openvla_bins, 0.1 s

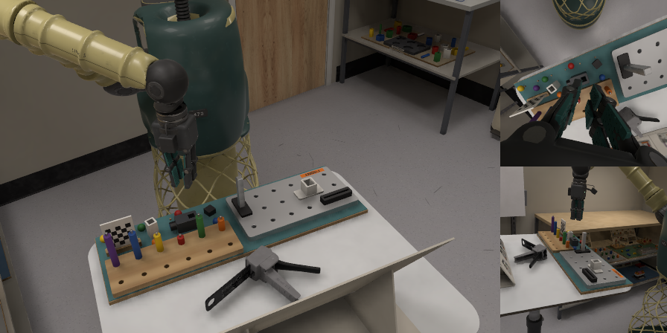R -150 20 1041, 6 81 59, 96 11 -25, 18. Camera 785, -6 -81 -59

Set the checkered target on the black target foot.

119 131 125 128 138 137 42
